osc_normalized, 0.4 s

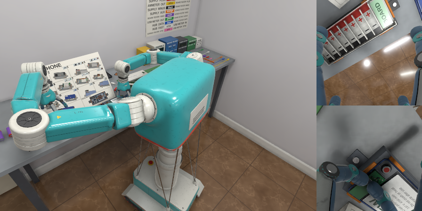R 379 -12 27, 1 0 -100, 22 97 0, 3, tips 0 -11 110, 87 0 116, 0 6 110, -86 0 116. L 423 411 156, 0 0 -100, 0 -100 0, 126, tips 0 73 123, 73 0 123, 0 -73 123, -73 0 123. Base. Camera -316 675 729, 42 -67 -62, -82 -57 6

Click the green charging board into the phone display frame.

[-0.002, 0.001, -0.053, 0.000, 0.000, 0.000, 0.99, 0.000, 0.000, 0.000, 0.000, 0.000, 0.000, 0.000, 0.000, 0.000, 0.000, 0.000, 0.000, 0.000, 0.000, 0.000, 0.000, 0.000, 0.000, -1.00, 0.000, 0.000, 0.000, 0.000, 0.000, 0.000, 0.000, 0.000, 0.000, 0.000, 0.000, 0.000, 0.000, 0.000, 0.000]
